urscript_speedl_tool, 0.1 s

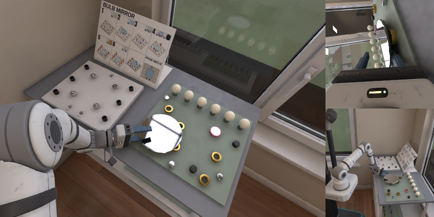R -14 615 295, 94 21 28, -20 98 -5, 64. Base. Camera 671, 7 82 56, 100 -8 0

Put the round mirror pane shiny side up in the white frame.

speedl(in_tool([0.000, 0.000, 0.000, 0.00, 0.00, 0.00]), a=5)
rq_move(200)
set_base([0.000, 0.000, 0.00])
